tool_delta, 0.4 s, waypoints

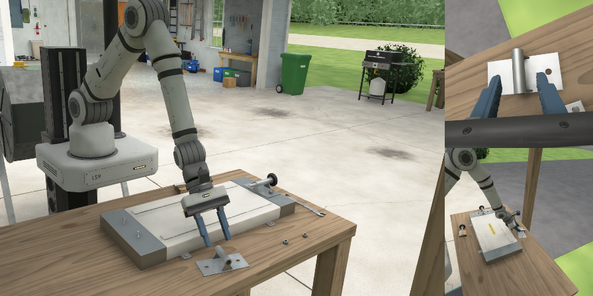R 17 503 834, 37 78 -51, -90 17 -40, 42. Base. Camera 563, 2 31 95, 100 -6 0

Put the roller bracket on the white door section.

R500500516500500500496 B500500500
